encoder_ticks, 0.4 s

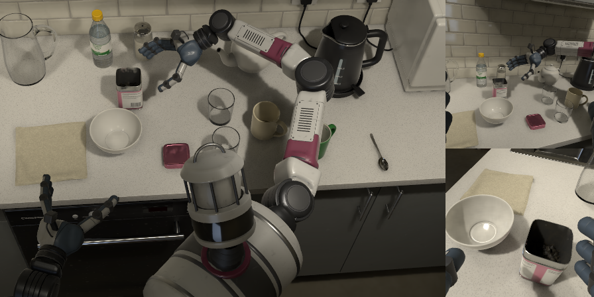R joints 119 68 56 72 -18 -58 1, 638 -399 183, 45 74 -50, 89 -44 13, 106, tips 0 -62 145, 23 61 147, 0 61 147, -23 61 147. L joints 145 78 64 144 -67 -11 93, 403 92 385, 43 -90 -7, -90 -44 2, 126, tips 0 76 145, 23 -74 147, 0 -74 147, -23 -74 147. Torso joints 216. Camera -253 515 1695, 32 -46 -83, -77 -63 5
3398,2818,2691,2870,1839,1384,2062,106,0,-62,145,23,61,147,0,61,147,-23,61,147,3697,2941,2779,3684,1289,1928,3104,126,0,76,145,23,-74,147,0,-74,147,-23,-74,147,216

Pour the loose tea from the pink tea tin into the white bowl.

3412,2805,2663,2905,1764,1527,2275,107,0,-62,145,23,62,147,0,62,147,-23,62,147,3696,2941,2779,3683,1290,1928,3103,126,0,76,145,23,-74,147,0,-74,147,-23,-74,147,215
